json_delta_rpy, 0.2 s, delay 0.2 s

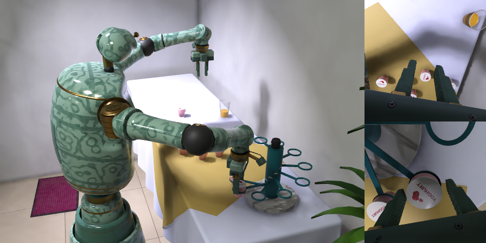R 504 -314 89, 0 0 -100, -60 -80 0, 66. L 595 382 306, 0 -1 -100, 100 -9 0, 30. Base. Camera -16 -1417 928, 24 87 -43, 96 -28 -2

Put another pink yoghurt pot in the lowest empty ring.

{"right": {"position": {"x": -0.1, "y": 0.2, "z": 2.8}}}
